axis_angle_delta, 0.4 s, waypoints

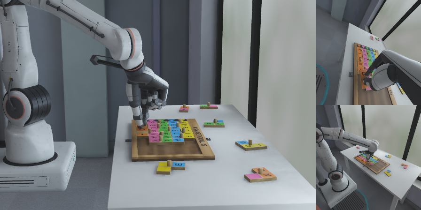R 421 -25 76, 0 1 -100, 50 87 1, 0, tips 21 52 176, 23 80 178, 9 63 92, -14 60 82, -31 59 74. Base. Camera 384 -1474 448, 6 97 -22, 100 -6 0

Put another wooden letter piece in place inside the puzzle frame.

position: 0.1 -0.8 -1.9; rotation: -0.91 0.40 0.10 0.9; thumb: 0.0 0.7 -0.2; index: 0.1 -0.7 -0.2; middle: 0.0 0.0 0.0; ring: 0.0 0.0 0.0; little: 0.1 0.0 0.1
base: 0.0 0.0 0.0
